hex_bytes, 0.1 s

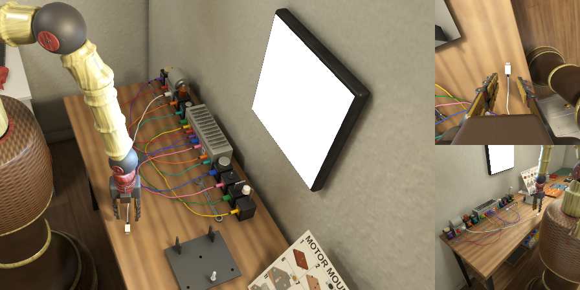R -155 1216 775, 0 100 1, -99 0 -16, 46. Base. Camera 1290, 9 73 67, 99 -12 0

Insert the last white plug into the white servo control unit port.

82980881C800800800A6F800800800
